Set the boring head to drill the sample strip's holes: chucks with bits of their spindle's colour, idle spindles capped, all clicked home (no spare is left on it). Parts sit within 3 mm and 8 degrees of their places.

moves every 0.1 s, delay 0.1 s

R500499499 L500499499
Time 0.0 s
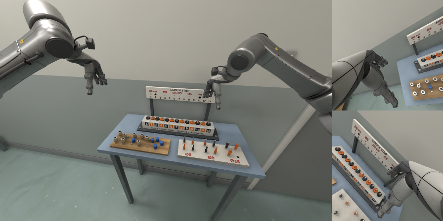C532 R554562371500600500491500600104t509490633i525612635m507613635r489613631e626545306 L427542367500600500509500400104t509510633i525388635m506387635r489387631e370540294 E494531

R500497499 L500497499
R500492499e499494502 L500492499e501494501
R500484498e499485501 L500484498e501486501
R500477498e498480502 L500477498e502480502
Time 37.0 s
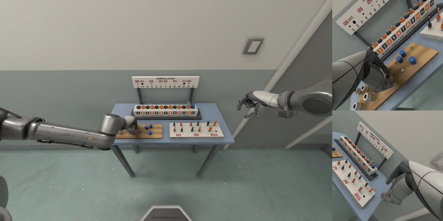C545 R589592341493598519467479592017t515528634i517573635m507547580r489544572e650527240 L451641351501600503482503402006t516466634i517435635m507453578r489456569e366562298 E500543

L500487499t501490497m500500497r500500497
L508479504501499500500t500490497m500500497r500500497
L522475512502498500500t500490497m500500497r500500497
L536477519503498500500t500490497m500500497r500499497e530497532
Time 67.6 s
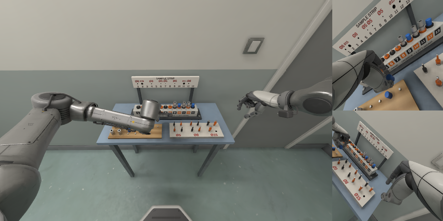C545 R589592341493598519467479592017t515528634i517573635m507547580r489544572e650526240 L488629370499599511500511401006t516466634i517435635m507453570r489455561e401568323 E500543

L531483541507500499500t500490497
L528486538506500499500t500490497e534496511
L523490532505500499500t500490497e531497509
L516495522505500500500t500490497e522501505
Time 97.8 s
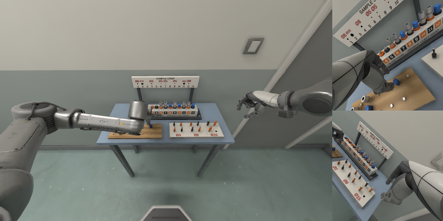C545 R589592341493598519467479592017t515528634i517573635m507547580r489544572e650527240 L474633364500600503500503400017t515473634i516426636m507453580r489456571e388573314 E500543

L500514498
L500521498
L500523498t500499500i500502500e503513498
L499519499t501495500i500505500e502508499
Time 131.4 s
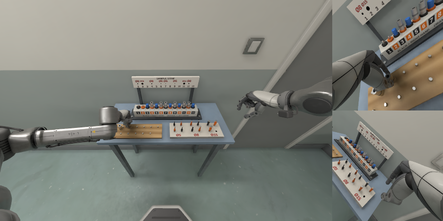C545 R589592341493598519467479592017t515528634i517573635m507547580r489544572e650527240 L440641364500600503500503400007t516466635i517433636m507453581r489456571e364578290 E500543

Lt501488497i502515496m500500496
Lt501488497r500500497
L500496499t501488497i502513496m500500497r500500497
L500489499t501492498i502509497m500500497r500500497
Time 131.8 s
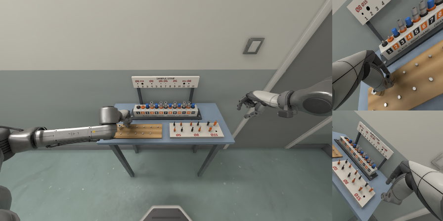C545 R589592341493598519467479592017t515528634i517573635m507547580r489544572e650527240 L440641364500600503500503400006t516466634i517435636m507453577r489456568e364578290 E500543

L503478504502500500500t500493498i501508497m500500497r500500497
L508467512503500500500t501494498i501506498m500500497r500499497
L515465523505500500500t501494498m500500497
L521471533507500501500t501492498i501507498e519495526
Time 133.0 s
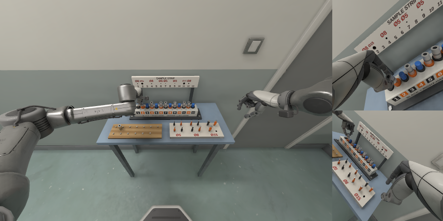C545 R589592341493598519467479592017t515528634i517573635m507547580r489544572e650526240 L459619394499597523500523403006t516466634i517436636m507451568r489454561e382575310 E500543

L499500499t501487496
Lt501488497
hold
L499500499
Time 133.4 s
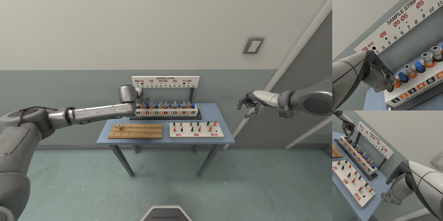C545 R589592341493598519467479592017t515528634i517573635m507547580r489544572e650526240 L459619394499597524500524403006t516466634i517436636m507451568r489453560e383576310 E500543

L498501500500500499500t501487496
L498502500t501487496
L498502500t501487496
L499502500t501488497
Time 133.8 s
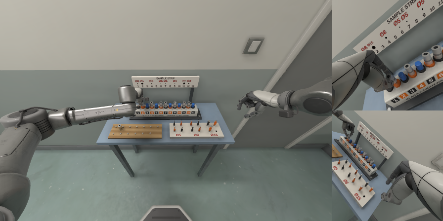C545 R589592341493598519467479592017t515528634i517573635m507547580r489544572e650526240 L459620395500597524500524403006t516466634i517436636m507451568r489453560e382577310 E500543

L499501501
L499501502496500500500
L499501504489500500500e507485510
L499500504488500499500t501487496
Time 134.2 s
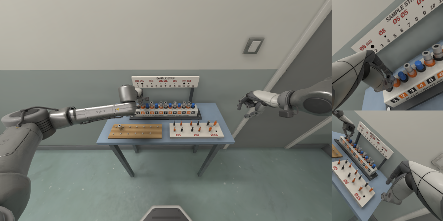C545 R589592341493598519467479592017t515528634i517573635m507547580r489544572e650526240 L458621396500598520500520402006t516466634i517436636m507451568r489453560e383577310 E500543

L499499502493500499500t501487496
Lt501487496
Lt501488497
hold
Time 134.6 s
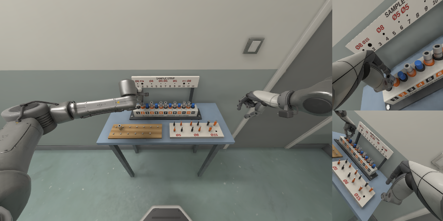C545 R589592341493598519467479592017t515528634i517573635m507547580r489544572e650526240 L458622396501599511500511401006t516466634i517436636m507451568r489453560e385573312 E500543

L499501500498500500500t502482494i503518493
L500506501494500500500t502477492i504522491
L500508502494500500500t502476492i504522491
L500508500t502477492i504522491
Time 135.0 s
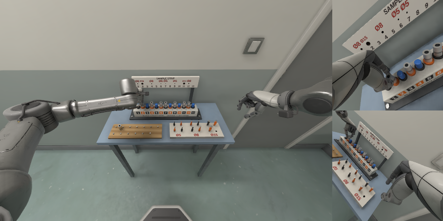C545 R589592341493598519467479592017t515528634i517573635m507547580r489544572e650526240 L459624397501600506500506400005t516465634i517436635m507451568r489453560e386572313 E500543

L499508499499500500500t502477492
L499510499t502477492
L499510499t502477492
Lt502477492
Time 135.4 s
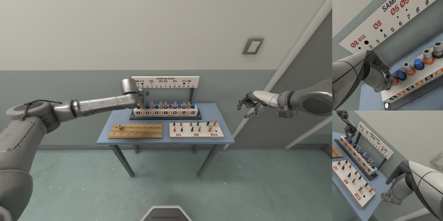C545 R589592342493598520467479592017t515528634i517573635m507547580r489544572e650527241 L458625398501600505500505400005t516465634i517437635m507451568r489453560e387573315 E500543

L500506499t502477492
L500502499t502477492
L500498499t502477492
L500496498t502477492
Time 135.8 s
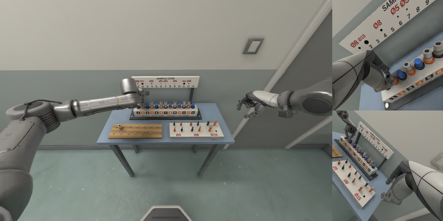C545 R589592342493598519467479592017t515528634i517573635m507547580r489544572e650527241 L458624397501600504500504400005t516465634i517437635m507451568r489453560e387573315 E500543

L500495498t502476492
Lt502476491
Lt503476491
Lt502476491
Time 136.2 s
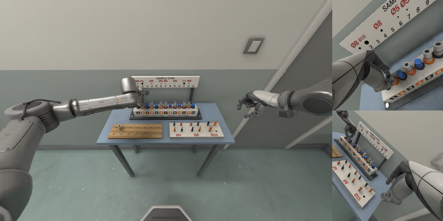C545 R589592341493598519467479592017t515528634i517573635m507547580r489544572e650526240 L458624396501600504500504400005t516465634i517437635m507451568r489453560e387572314 E500543

Lt502477492
Lt501488496i502511496
Lt500501500i500501500
Li500499500
hold
Lt500500499i500500499
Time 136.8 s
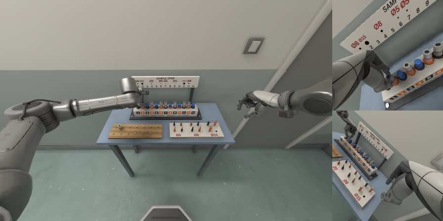C545 R589592341493598519467479592017t515528634i517573635m507547580r489544572e650526240 L458624396501600504500504400007t516467634i517435636m507451568r489453560e387572314 E500543

Li500500499
Lt499504500i499496500m500500501r500500501
Lt499508500i500491500m500499504r500502505
Lt499506500m500501507r500501505
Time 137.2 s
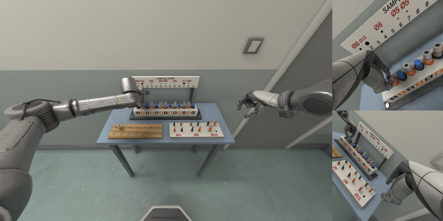C545 R589592341493598519467479592017t515528634i517573635m507547580r489544572e650526240 L459623397501600504500504400009t516468634i517433635m507451568r489453560e387572314 E500543

Lt500502500i500496500m500501504r500501506
Lm500501506r500501505
Lm500502504r500502505
L498496499m500501504
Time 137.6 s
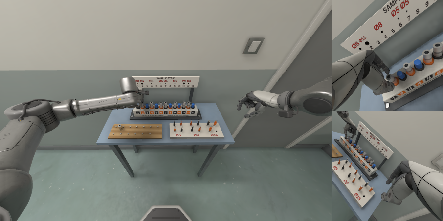C545 R589592341493598519467479592017t515528634i517573635m507547580r489544572e650526240 L459623397501600504500504400019t515474634i517425635m507452575r489455567e387572314 E500543

L498489498m500500502r500501502
L492486490m500499502
L482487478e479488487
L472496469
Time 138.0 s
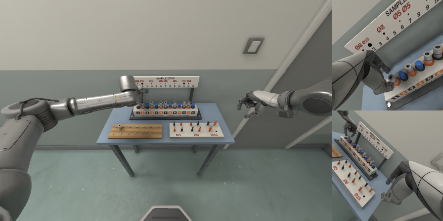C545 R589592341493598519467479592017t515528634i517573635m507547580r489544572e650526240 L457620395501600504500504400018t515473634i516425636m507453579r489457571e385570313 E500543

L468507464
L467516463499500500500
L467518463
L468518463
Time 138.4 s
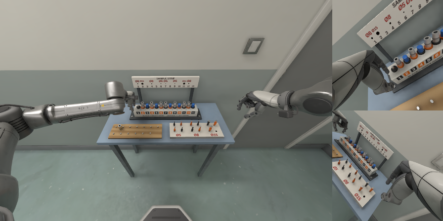C545 R589592341493598520467479592017t515528634i517573635m507547580r489544572e650526240 L445622382501600505500505400018t515473634i516425636m507453580r489457571e372569302 E500543

L468518463
L471517466e477495468
L474515471499500501500
L481511478
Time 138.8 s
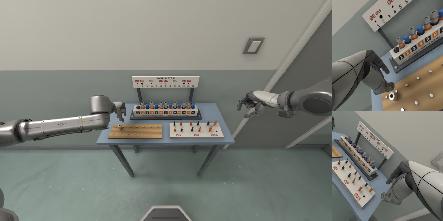C545 R589592341493598519467479592017t515528634i517573635m507547580r489544572e650527240 L432629367501600504500504400018t515473634i516425636m507453580r489457571e360569287 E500543

L488507485
L493503492
hold
hold
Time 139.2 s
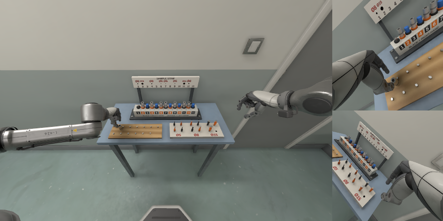C545 R589592342493598519467479592017t515528634i517573635m507547580r489544572e651527241 L426633361500600504500504400018t515473634i516425636m507453580r489457571e356568280 E500543

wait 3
L500500499
hold
hold
L500499499
hold
L500500499
L500504498
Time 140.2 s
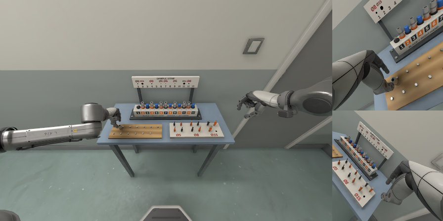C545 R589592342493598519467479592017t515528634i517573635m507547580r489544572e650527241 L426633360500600504500504400018t515473634i516425636m507453580r489457571e356568280 E500543

L500509498
L500514498
L500516499t500499500i500502500
L499513499t501496500i500505500
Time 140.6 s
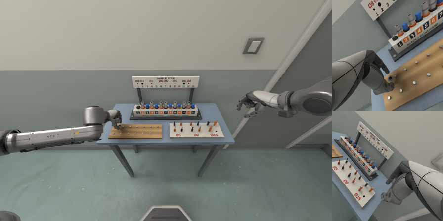C545 R589592342493598519467479592017t515528634i517573635m507547580r489544572e650527241 L427638360500600503500503400018t515473634i517425636m507453580r489457571e356570280 E500543

L499508499i500505500
Lt501496500i500505500
L500500499t500497500i500506500
Lt500497500i500506500
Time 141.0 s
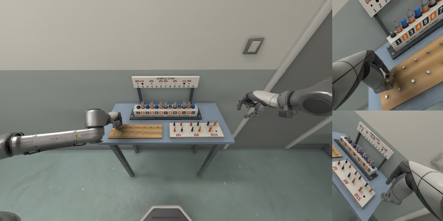C545 R589592342493598519467479592017t515528634i517573635m507547580r489544572e651527241 L427641360500600503500503400010t515469634i517431636m507453580r489457571e357573280 E500543

Lt500497501i500506500
Lt500499500i500500499
Lt500497499i501506498
Lt501492497i502510497m500500497r500499497
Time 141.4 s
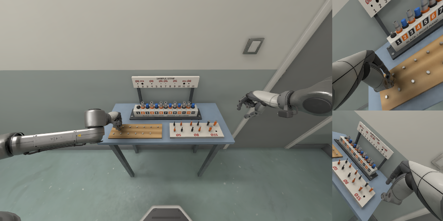C545 R589592342493598519467479592017t515528634i517573635m507547580r489544572e650527241 L427641360500600504500504400008t516467635i517434636m507453580r489457571e357573280 E500543

Lt501489497i502512497r500500497
L500498499t501489497m500500496r500500497
L500491499t501488497i502511497m500500497r500500497
L501482502t501488497m500500497r500500497
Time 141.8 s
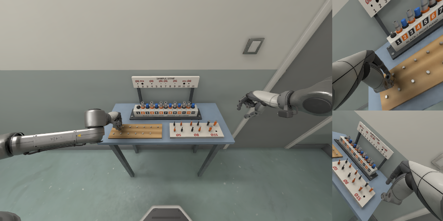C545 R589592341493598519467479592017t515528634i517573635m507547580r489544572e651527241 L427641360500600503500503400006t516467634i517436636m507453576r489456568e357573280 E500543

L509473513502501500500t501488497i501511496m500500497r500500497
L519469525505501500500t501489497m500500497r500499497
L526472535507500500500e519502531
L530477540508499500500t501489497m500500497r500499497e524505535
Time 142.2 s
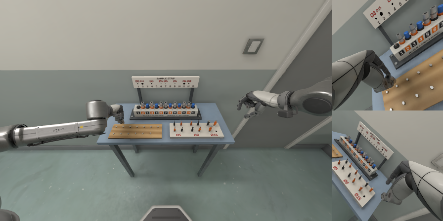C545 R589592342493598519467479592017t515528634i517573635m507547580r489544572e651527241 L432630368500600508500508400006t516466634i517436635m507452572r489456564e359570285 E500543

L531479542508500500500
L530479541508500500500t501489497m500500497r500499498
L527482537507500500500
L523486531506500500500t501489497m500499498r500499499
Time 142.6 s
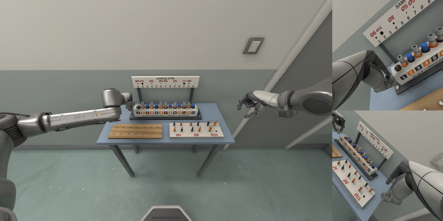C545 R589592341493598519467479592017t515528634i517573635m507547580r489544572e650527240 L445621386500598518500518402006t516466634i517436635m507452569r489455561e369573298 E500543

L516493522505500500500
L509499512505500500500
L503501504
hold
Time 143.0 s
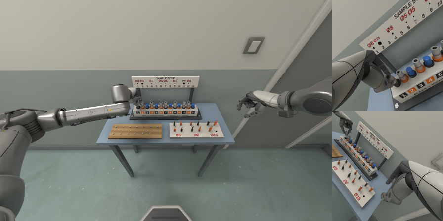C545 R589592341493598519467479592017t515528634i517573635m507547580r489544572e650526240 L451619394500597524500524403006t516466634i517436635m507451568r489454560e377575306 E500543

hold
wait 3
L498499499
hold
hold
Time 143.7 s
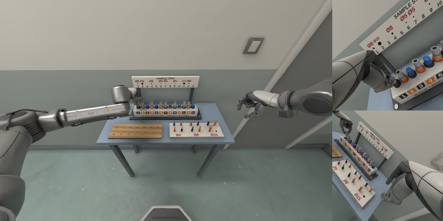C545 R589592341493598519467479592017t515528634i517573635m507547580r489544572e650526240 L451619394500597525500525403006t516466634i517436635m507451568r489454560e377576306 E500543

hold
L499500500
L499501500500500499500
L500502500
L500502500
